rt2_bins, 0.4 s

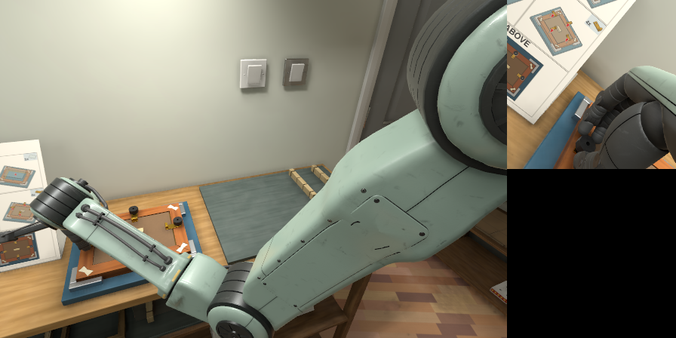R 630 321 70, 13 -2 -99, 99 -10 13, 20, tips 19 33 149, 31 72 150, 8 73 150, -13 48 80. Base. Camera 6 258 588, 71 -48 -52, -53 -85 5

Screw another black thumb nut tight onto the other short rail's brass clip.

0 128 128 128 128 128 71 241 129 138 126 127 125 127 128 122 126 128 128 126 128 128 128
